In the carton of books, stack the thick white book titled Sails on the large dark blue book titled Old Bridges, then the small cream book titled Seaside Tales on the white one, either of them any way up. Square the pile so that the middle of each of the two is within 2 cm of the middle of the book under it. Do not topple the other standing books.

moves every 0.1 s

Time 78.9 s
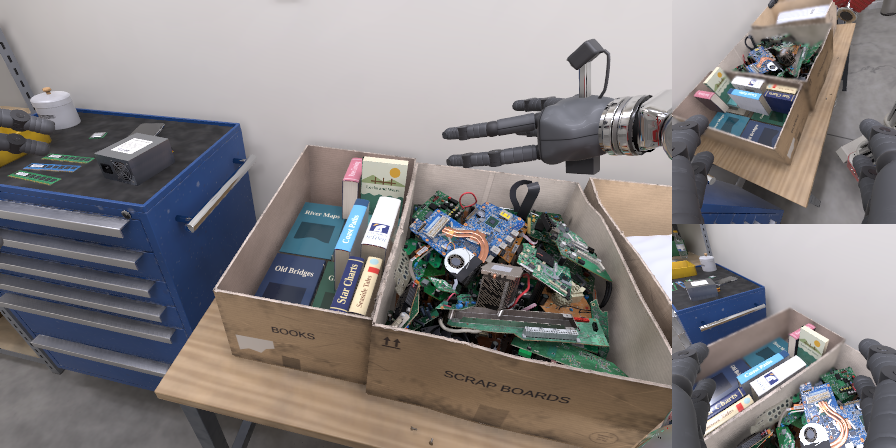C537 R554551372449536578582494556126t518426647i518574647m482574647r482426647e610600294 L420546328577557530514530406126t518574647i518426647m482426647r482574647e374562245

R500499499 L500499499
R500500501500501500500t500504500i500496500m500496500r500504500
R499502503499502500500t500507500i500493500m500493500r500507500
R496506507497504500500t500510500i500490500m500490500r500510500
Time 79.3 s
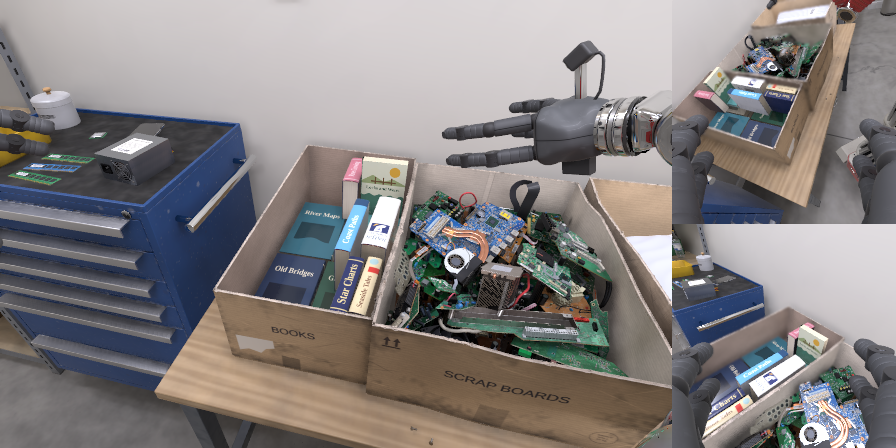C537 R554552374451537579584495554120t518432647i518568647m482568647r482432647e610600294 L419546327577557530514530406126t518574647i518426647m482426647r482574647e374562245

R494510512495507499500t500510500i500490500m500490500r500510500
R492514516494509499500t500508500i500490500m500490500r500510500
R490517519493510499500t500506500i500490500m500490500r500510500
R490518521493511498500t500505500i500489500m500489500r500511500
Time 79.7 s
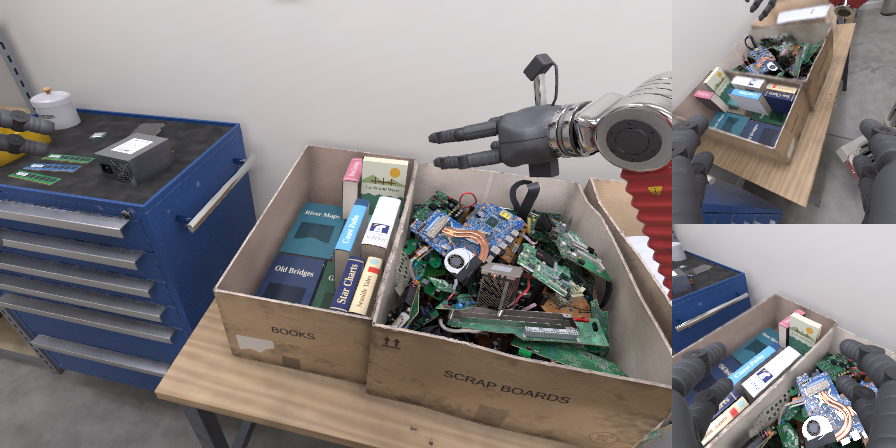C537 R550559381463546581590498543097t518442647i518555647m482555647r482445647e611596298 L419546327577557530514530406126t518574647i518426647m482426647r482574647e374562245

R490518522493512498500t500506500i500489500m500489500r500511500
R489519522493512499500t500507500i500489500m500489500r500511500
R488519521492511499500t500508500i500489500m500489500r500511500
R489519521492511498500t500508500i500489500m500489500r500511500
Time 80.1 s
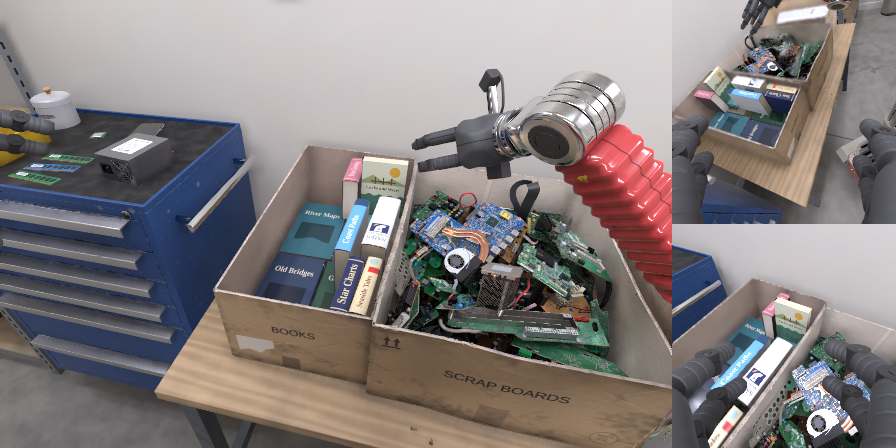C537 R546569391478556580596500526075t518451647i518542647m482542647r482458647e613587307 L419546327577557530514530406126t518574647i518426647m482426647r482574647e374562245

R490518522492512498500t500508500i500496500m500496500r500504500e495479526
R490518521493512499500t500508500i500496500m500496500r500504500e488485526
R489519522493512499500t500508500e482491527
R489520522492511499500t500503500i500491499m500491499r500509499e475498526
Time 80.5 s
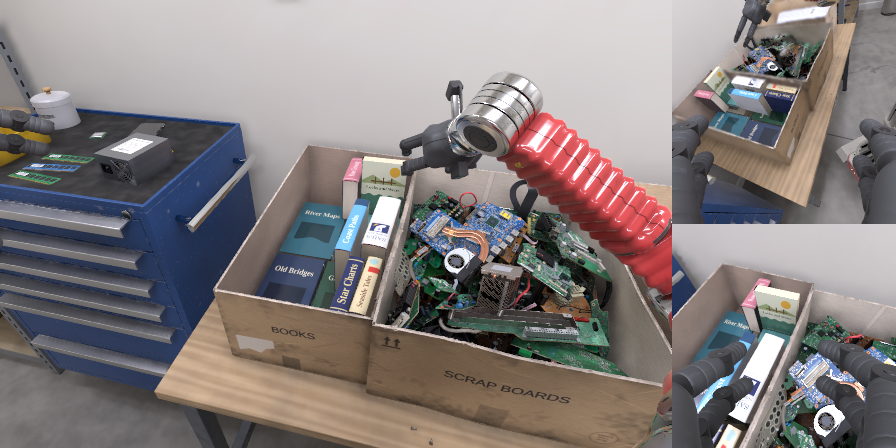C537 R542577401494565576600499508060t518461647i518537647m482537647r482463647e608579318 L419546327577557530514530406126t518574647i518426647m482426647r482574647e374562245

R488520522492511499500t500514497i500475494m500475494r500525494e471502525
R488519522492511498500t500502500i500501500m500501500r500499500e473497524
R489519521492511498500i500508501m500508501r500492501e475492523
R490518521493511499500t500496501e476491521
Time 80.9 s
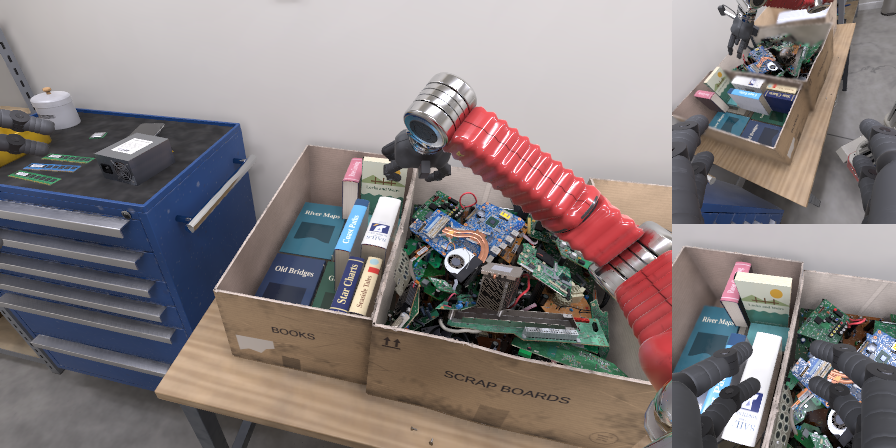C537 R537587411508574567600497491052t518465647i518533646m482533646r482467646e596578329 L419547327577557530514530406126t518574647i518426647m482426647r482574647e374562245

R490518521493511499500e475491520
R490517520493510499500e475491518
R490516519494510499500e474493516 L501498499
R492514516495509499500e476493514
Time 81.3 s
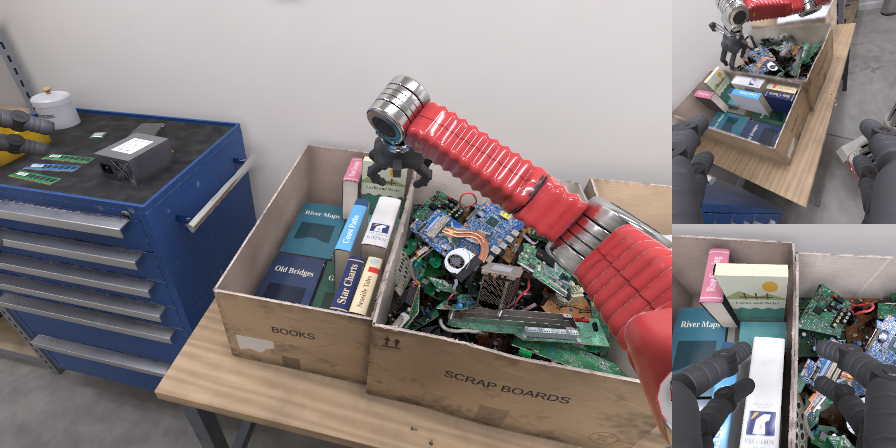C537 R533595420520580557597493476055t518464647i518536647m482536647r482464647e584574338 L420546327577557530514530406126t518574647i518426647m482426647r482574647e374562245

R493512514495507499500e480492511
R495508510496505500500e486492508
R497505507498504500500e490494506
R499502503e495497503
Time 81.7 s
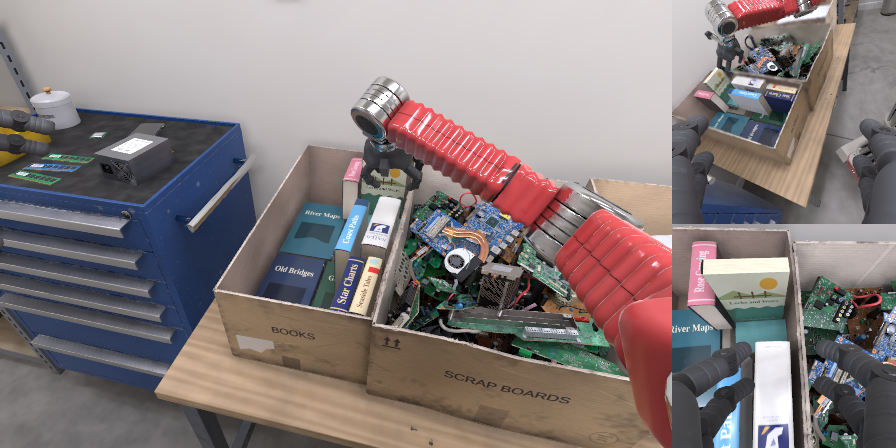C537 R531599424525582551595491469055t518464647i518536647m482536647r482464647e577571342 L420546327577557530514530406126t518574647i518426647m482426647r482574647e374562245

hold
hold
R500499499500500500500
hold
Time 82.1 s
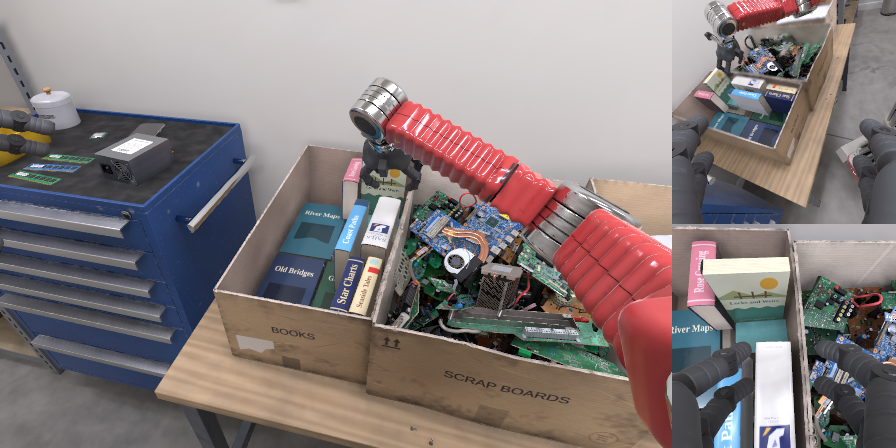C537 R531599424525582551595491469055t518464647i518536647m482536647r482464647e577571342 L420547327577557530514530406126t518574647i518426647m482426647r482574647e374562245

hold
R501498499
hold
R502497499
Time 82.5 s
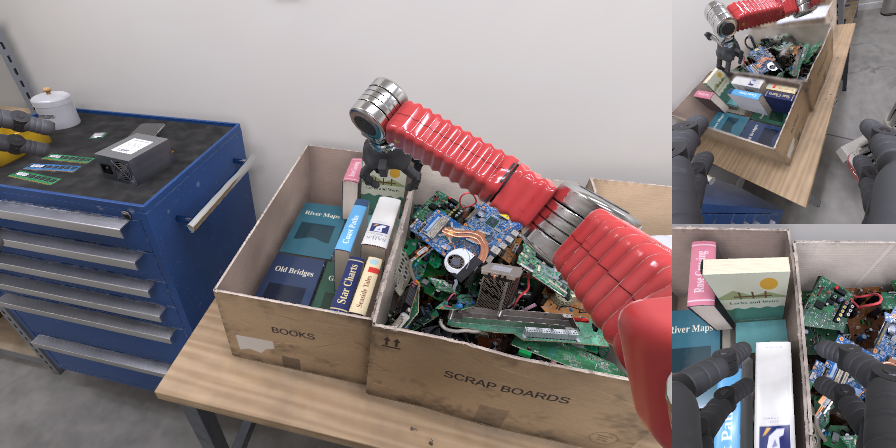C537 R531599424525582551595491469055t518464647i518536647m482536647r482464647e577571342 L420547327577557530514530406126t518574647i518426647m482426647r482574647e374562245

hold
R501497499
hold
hold
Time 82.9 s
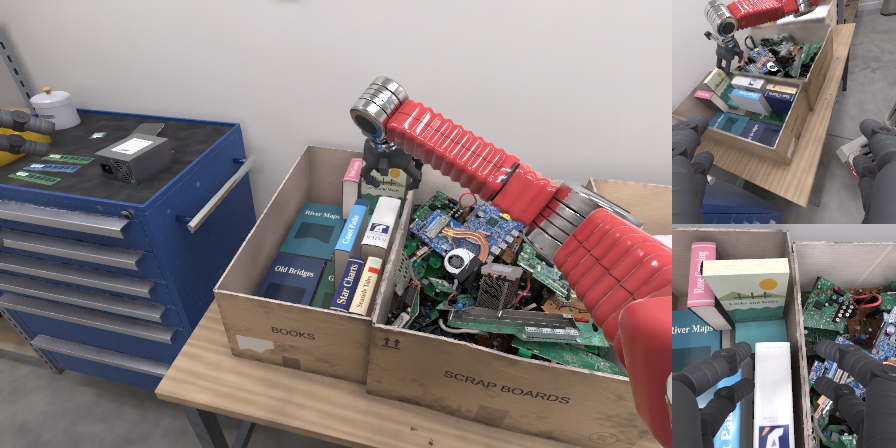C537 R531599424525582551595491469055t518464647i518536647m482536647r482464647e577571342 L420547327577557530514530406126t518574647i518426647m482426647r482574647e374562245

R499505502498500499500e498496502
R497514505496500498500e493495504
R495522509495500498500e486499505
R494527511494500498500
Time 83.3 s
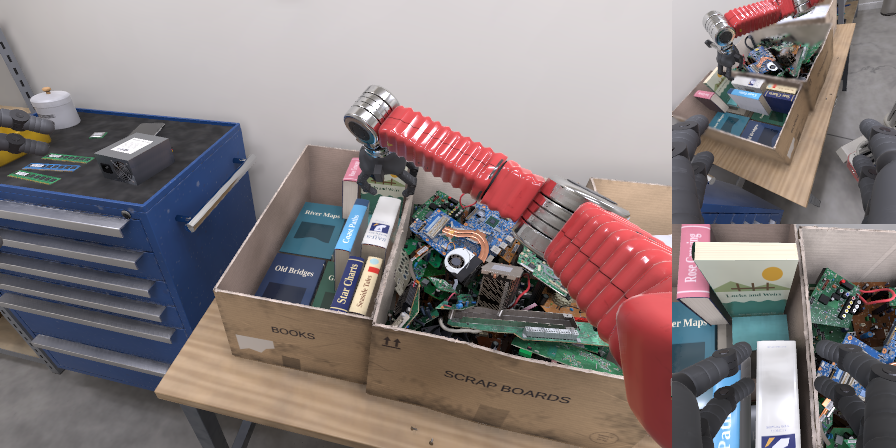C537 R530606427527585546594487469055t518464647i518536647m482536647r482464647e574569343 L420546327577557530514530406126t518574647i518426647m482426647r482574647e374562245

R498526510496500498500
R501522508497500499500
R503516508498500500500 L501498499
R504511510498500501500
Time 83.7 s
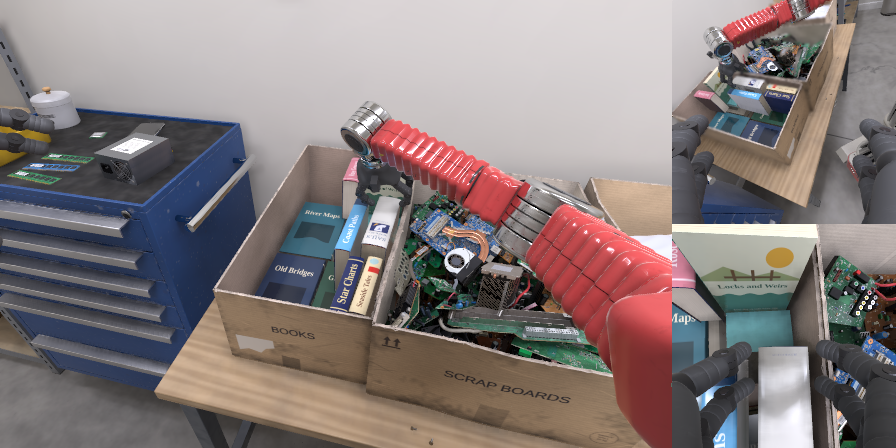C537 R530616431528587541594484470055t518464647i518536647m482536647r482464647e567571344 L420546327577557530514530406126t518574647i518426647m482426647r482574647e374562245

R503507512498500501500
R504504512498501501500
R503503510497501501500
R502504507496500502500
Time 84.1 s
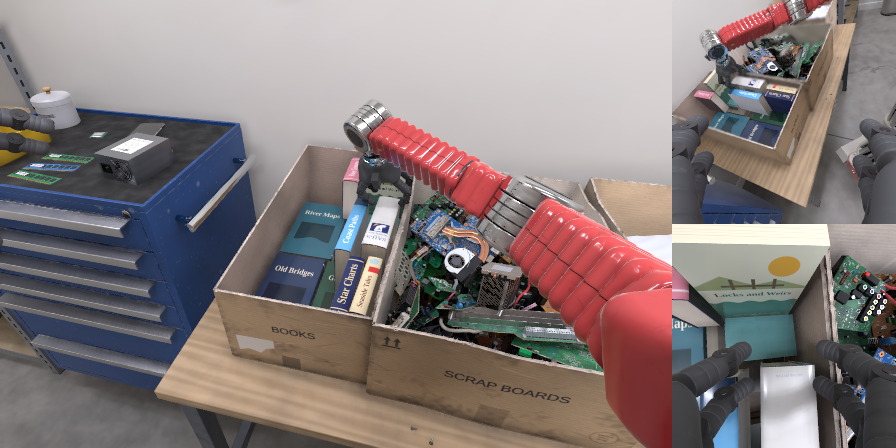C537 R531618436527589537594484470055t518464647i518536647m482535646r482464647e562570346 L420546328577557530514530406126t518574647i518426647m482426647r482574647e374562245

R499503500495500504500
R497504492493501505500m500502501
R495504484491501506500
R493503478489502507500
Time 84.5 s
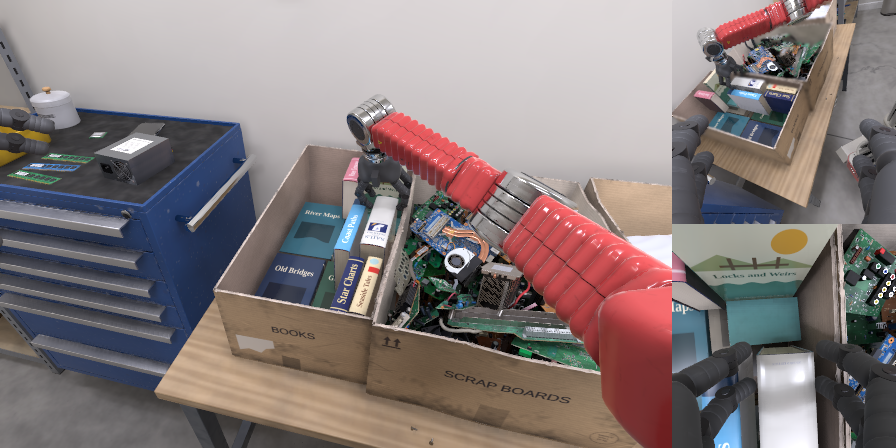C537 R529619432521594526595487470055t518464647i518536647m482535647r482466646e560568346 L420546327577557530514530406126t518574647i518426647m482426647r482574647e374562245

R493501476489502507500
R492501476489502507500
R493501477489501507500r500497500
R493500477490501506500
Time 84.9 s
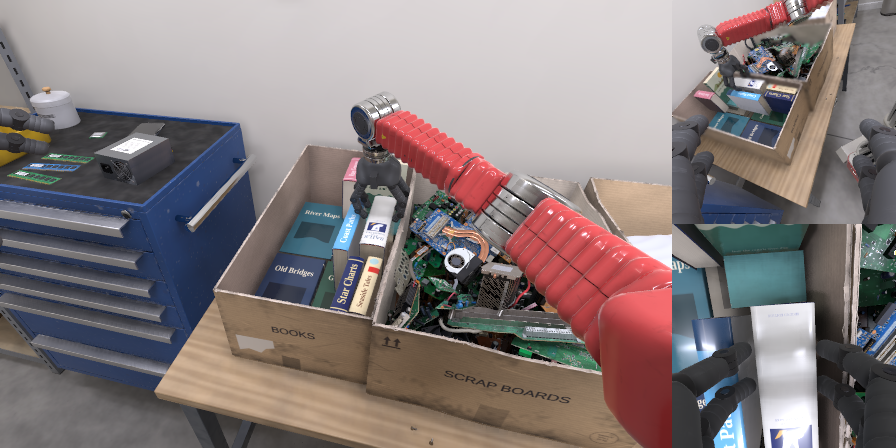C537 R525620422512599510595492470056t518464647i518536647m482536647r482465646e561569346 L420546327577557530514530406126t518574647i518426647m482426647r482574647e374562245

R494500478491501505500
R494500479492501503500
R495500484494501502500
R497500488495500502500m500501499r500498501
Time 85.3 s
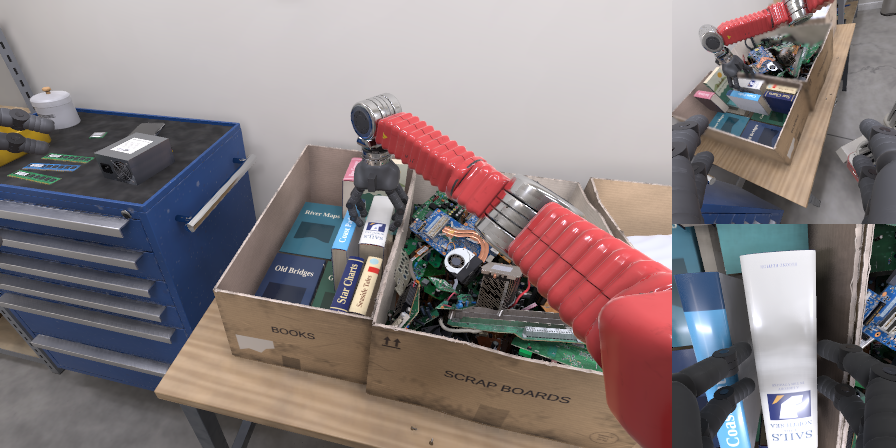C537 R523620414508600499595493470056t518464647i518536647m482537647r482464646e562571345 L420546327577557530514530406126t518574647i518426647m482426647r482574647e374562245

R499500493
Rr500498501
Rm500501500
R500499499t500502500i500498500r500501500
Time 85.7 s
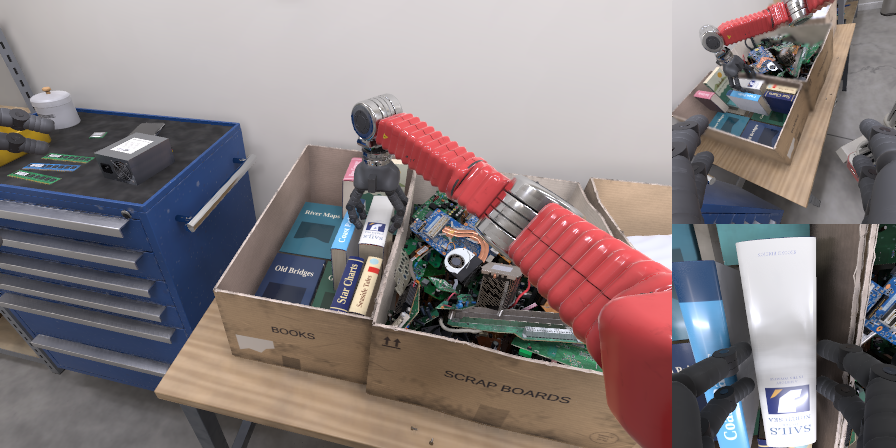C537 R523620413507600497595493470056t518465647i518536647m482536646r482464647e562571345 L420546327577557530514530406126t518574647i518426647m482426647r482574647e374562245

Rt500505500i500495500r500505500
Rt500505500m500501500r500505499
Rt500505500i500499500r500506500
Rt500506498i500491498m500491499r500508498
